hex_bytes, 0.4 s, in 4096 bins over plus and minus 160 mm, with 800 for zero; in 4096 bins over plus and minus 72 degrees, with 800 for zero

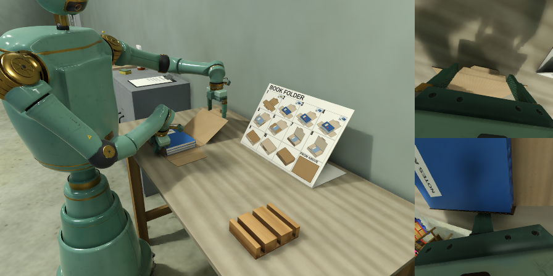R -227 577 1095, -26 89 37, 50 45 -74, 0. L 44 493 1339, 1 100 2, 56 1 -83, 110. Base. Camera 592, 0 43 90, 100 1 0

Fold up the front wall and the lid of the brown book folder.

7947F176B800800800FFF4B0802551800800800000800800800
